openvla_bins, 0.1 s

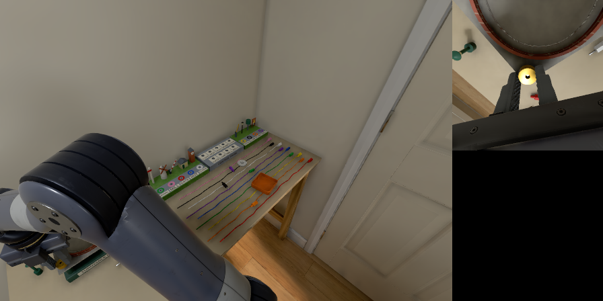R -440 293 532, -1 79 62, 91 -25 33, 24. Base. Camera 1428, 0 -79 -62

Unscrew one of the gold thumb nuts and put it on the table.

128 128 128 128 93 99 32 128 128 128
